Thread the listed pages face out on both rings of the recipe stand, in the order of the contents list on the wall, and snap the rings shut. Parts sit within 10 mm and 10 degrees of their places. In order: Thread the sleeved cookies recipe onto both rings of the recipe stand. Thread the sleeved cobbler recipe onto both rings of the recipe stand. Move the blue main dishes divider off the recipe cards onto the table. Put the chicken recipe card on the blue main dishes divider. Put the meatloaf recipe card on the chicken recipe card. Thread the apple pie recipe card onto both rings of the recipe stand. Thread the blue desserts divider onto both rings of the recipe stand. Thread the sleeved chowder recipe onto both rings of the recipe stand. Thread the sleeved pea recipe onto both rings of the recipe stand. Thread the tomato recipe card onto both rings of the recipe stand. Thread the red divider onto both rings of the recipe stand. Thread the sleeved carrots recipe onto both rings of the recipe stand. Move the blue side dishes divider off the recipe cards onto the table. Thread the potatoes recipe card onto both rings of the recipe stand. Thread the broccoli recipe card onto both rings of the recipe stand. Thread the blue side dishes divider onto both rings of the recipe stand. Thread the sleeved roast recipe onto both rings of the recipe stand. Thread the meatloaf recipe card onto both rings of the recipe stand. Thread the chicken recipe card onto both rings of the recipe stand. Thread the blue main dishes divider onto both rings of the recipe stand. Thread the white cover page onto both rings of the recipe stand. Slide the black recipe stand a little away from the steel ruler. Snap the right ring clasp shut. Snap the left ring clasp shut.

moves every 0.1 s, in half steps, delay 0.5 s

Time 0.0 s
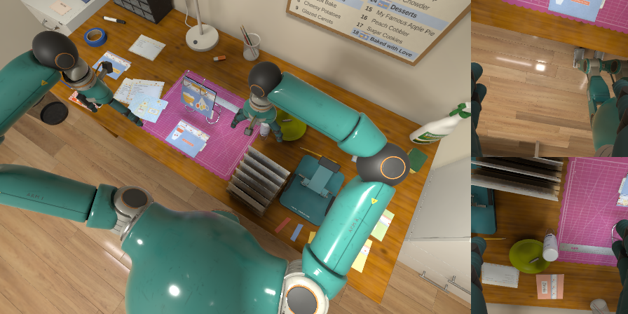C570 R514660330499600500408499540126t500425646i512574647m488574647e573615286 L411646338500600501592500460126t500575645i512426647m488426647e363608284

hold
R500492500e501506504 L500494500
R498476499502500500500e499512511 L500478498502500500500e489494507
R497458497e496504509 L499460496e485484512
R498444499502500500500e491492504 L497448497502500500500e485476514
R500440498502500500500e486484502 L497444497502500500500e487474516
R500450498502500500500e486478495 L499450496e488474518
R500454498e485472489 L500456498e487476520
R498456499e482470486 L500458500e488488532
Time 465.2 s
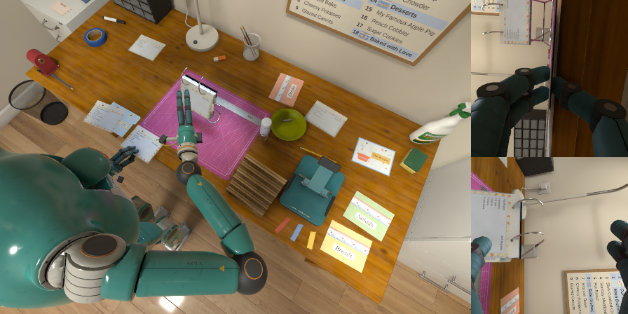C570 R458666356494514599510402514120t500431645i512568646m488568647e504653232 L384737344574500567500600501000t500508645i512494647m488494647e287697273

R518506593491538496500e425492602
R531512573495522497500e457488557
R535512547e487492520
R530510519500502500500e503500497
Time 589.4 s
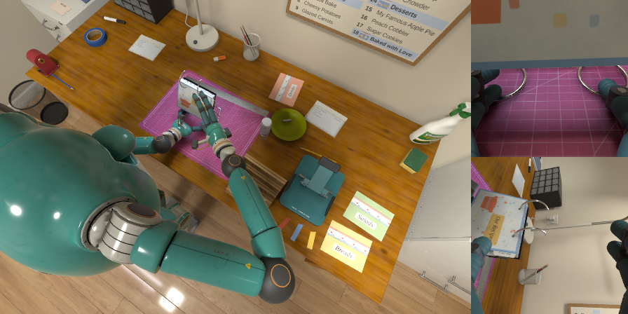C570 R471668352456516588502402518120t500431645i512568646m488568647e518644230 L452733386548540578583509444100t500559646i512443646m488442646e349709339

R518510497477518541500 L473488459e472506480
R522512498472524553500 L466482449501500498500e465506476
R523514500469528557500 L466474449503502495500e461506475
R523516502470532559500 L468462465500510485500e444500492
R520516505470536559500 L474452486497520474500e428496502
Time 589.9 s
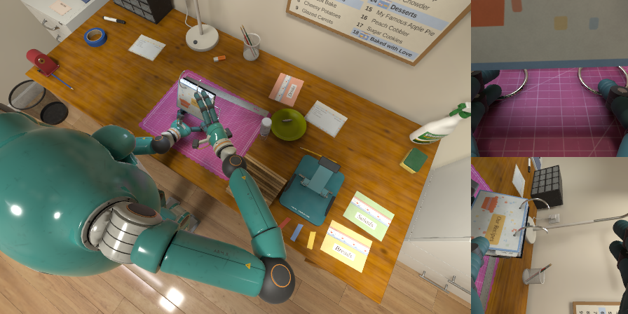C570 R472668352457516589509403522126t500427645i512572646m488572646e518644230 L451733385548540578583510445100t500559646i512443646m488442646e348709338

R517514510468536560500 L478444504491526473500e424492511
R516518514467536558500 L485438512484526479500e442490517
R515514519467534556500 L504426517485510498500e512498514
R516516523465534558500 L520424513490490517500e578506505
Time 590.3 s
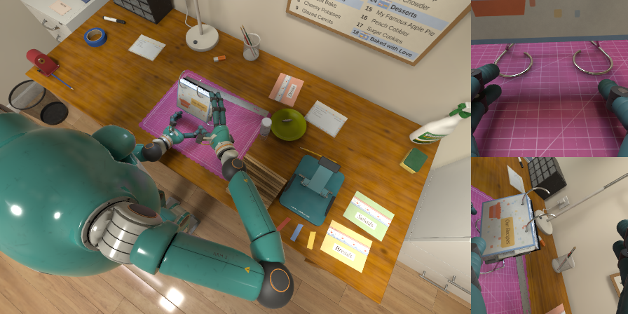C570 R477671351466519592547418534126t500425645i512574646m488574646e517644227 L444728375549539578582509444100t500559645i512443646m488442646e341711333

R516518529464530559500 L525436500506478515500e589510485
R515518533464528561500 L518446489525476500500e562508468
R511520536462524561500 L506458484532480488500e525506467
R510518541462520561500 L502460483528488482500
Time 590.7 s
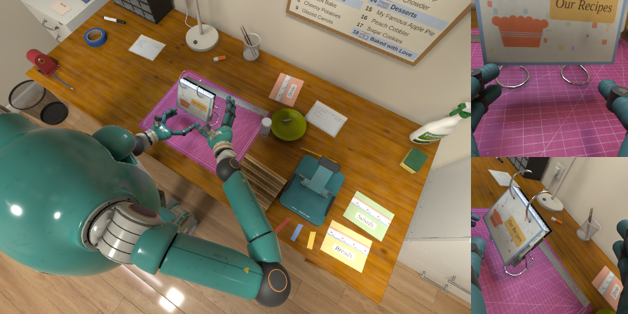C570 R481674353481527594585456530126t500425645i512574646m488574646e516649228 L440717374567534566572491431100t500559645i512443646m488442646e327709336

R511518545465516563500 L501468489521494484500
R514524546466512567500 L500478494512498489500
R516524545468510568500e500518556 L501488498
R516522545468508568500e492540556
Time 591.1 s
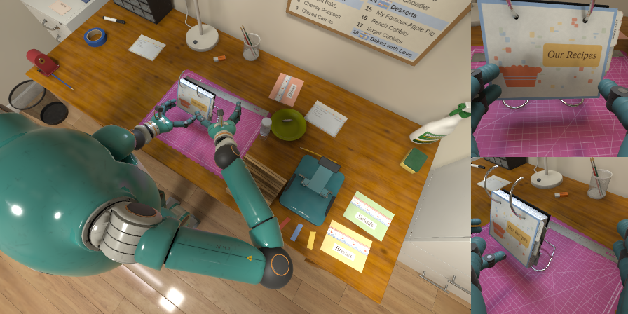C570 R485678359486543589599505513126t500425645i512574646m488574646e519650237 L444703375557535574580498440100t500559645i512443646m488442646e342711333

R515522544468504568500
R515522544468502570500
R515524544468504568500
R513524544467506564500
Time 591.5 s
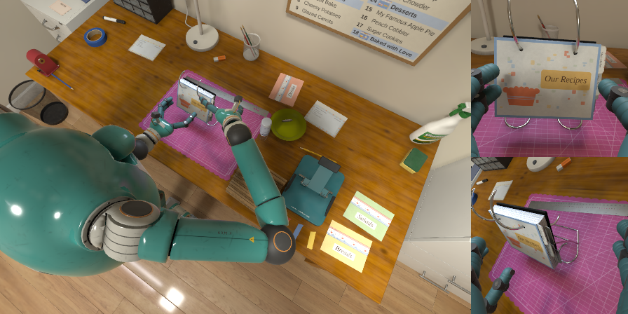C570 R487683368472556578586551494126t500425645i512574646m488574646e521648250 L444695372555517582583498445100t500559645i512443646m488442646e342711330

R512522540467506556500 L500500500502500500500
R511520534468506545500
R506514525477506531500
R504508515486504518500
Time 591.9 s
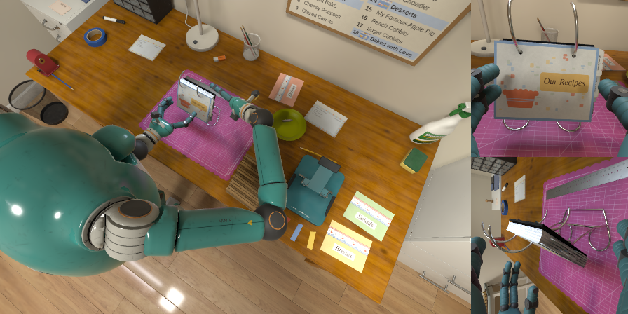C570 R490688377447551567549584476126t500425645i512574646m488574646e518658263 L444694372555516582583498444100t500559645i512443646m488442646e342711330

R504504507492502508500
R503502503497502503500
hold
hold
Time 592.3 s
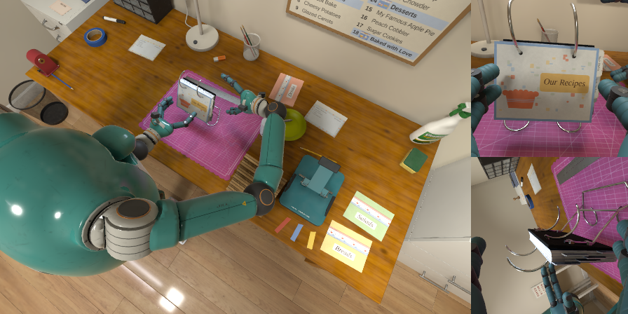C570 R492692385429539559510588454126t500425645i512574646m488574646e512664279 L444694372555515582583498444100t500559645i512443646m488442646e342711330

R487506507 L507506513500498500500
R472512520 L515514527
R458518529500498500500 L523518540500498500500e520496522
R451520535 L526522545498496500500e523494527
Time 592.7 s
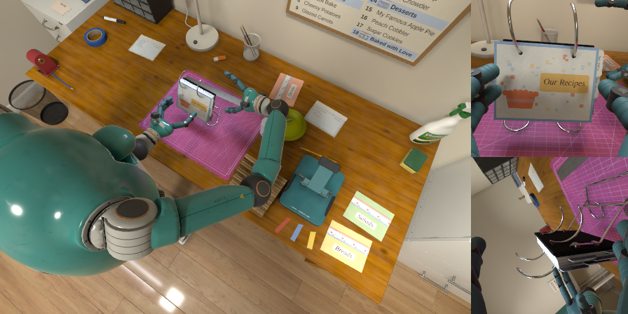C570 R492693387427536558501585448126t500425645i512574646m488574646e511664283 L444694372555515582583498444100t500559645i512443646m488442646e342711330

R448522538 L525518539
R450522538502500500500 L518514528500498500500
R451518535504498499500 L508510516
R460508531505496497500
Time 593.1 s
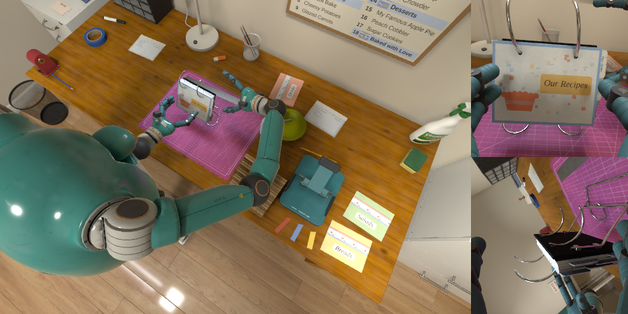C570 R490694389427536558501585448126t500425645i512574646m488574646e510665284 L446696375554515583584498445100t500559645i512443646m488442646e343711331

R479490524515494494500
R496476516524492490500
R501472506533488485500
R498472500539486484500
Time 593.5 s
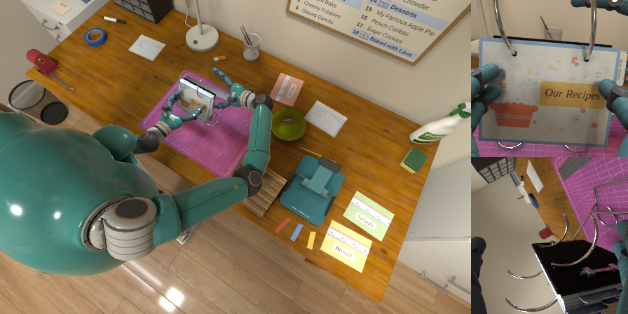C570 R479699397426536558501586448126t500425645i512574646m488574646e505668292 L451700383553516584585498447100t500559645i512443646m488442646e348710335

R497478497541486481500e500506494 L500500500
R497480495541488481500e502506491
R498480492543488481500m500499500e501510489
R496484491543488481500
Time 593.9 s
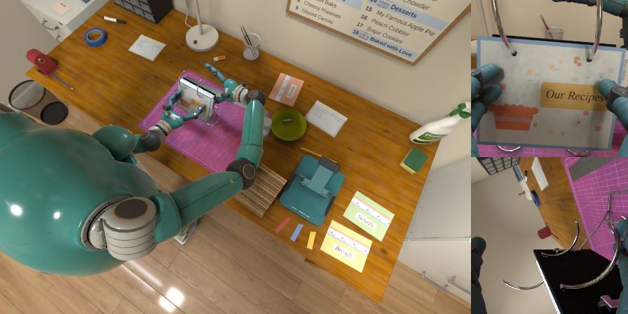C570 R474698403426533558508590458126t500425645i512574646m488575646e501669297 L451700384552516584585498447100t500559645i512443646m488442646e348710335

R494486491540490479500
R493484489540490479500
R495488487542490479500
R493490487542490479500
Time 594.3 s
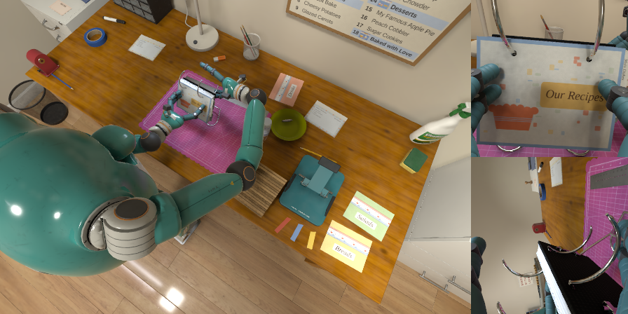C570 R473692402424527559524596487126t500425645i512574646m488575646e501670295 L451700384552515584585498447100t500559645i512443646m488442646e348710336

R492490486540492479500
R492490486540492479500
R492494484540492479500
R492494486540494479500
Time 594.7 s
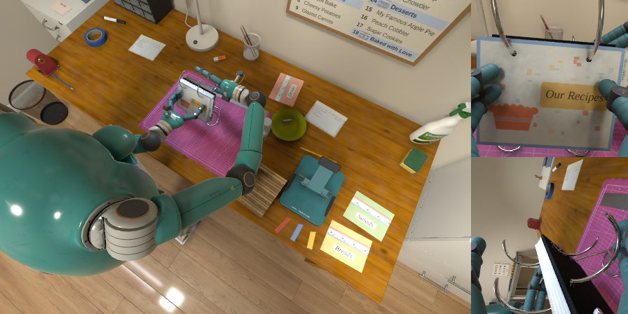C570 R472689400423521560539590519126t500425645i512574646m488574646e500673293 L451700384552515584585498447100t500559645i512443646m488442646e348710336

R493496487531496484500
R494496491522496490500
R497498497511498495500
hold
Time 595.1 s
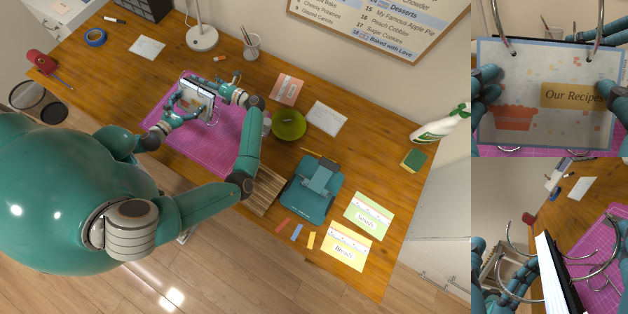C570 R471686397422515560550573546126t500425645i512574646m488574646e499677289 L451700384552515584585498447100t500559645i512443646m488442646e348710336

hold
R500500500500500500500
Rt500505500i500495500m500495500
R500502498505500497500t500512500i500487500m500487500
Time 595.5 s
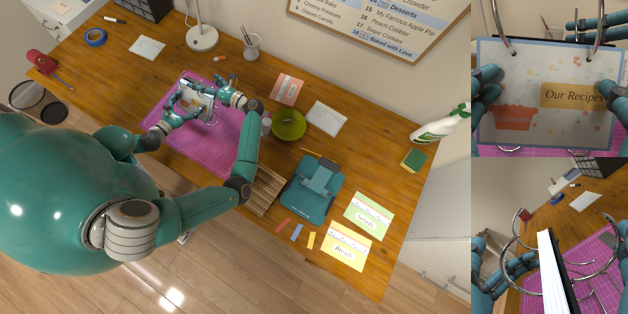C570 R469685395421511561556553564126t500425645i512574646m488574646e497681287 L451700384552515584585498447100t500559645i512443646m488442646e348710335

R497502497511500493500t500512500i500488500m500487500
R493502496518500489500t500510500i500489500m500499500
R490502494523500484500t500507500i500488500m500506500e499508488
R488502495525500483500t500505500i500488500m500506500
R491502496527500483500t500505500i500501500
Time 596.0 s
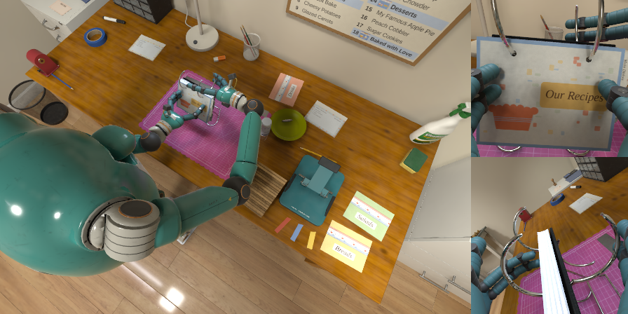C570 R469685395421511561557552564126t500426646i512573647m488573646e497681287 L451700384552516584585498447100t500559645i512443646m488442646e348710335

R491504498526502481500t500506499i500505500
R494504500526502481500t500507500
R493504504524502481500t500506500
R495506505522504482500t500505500
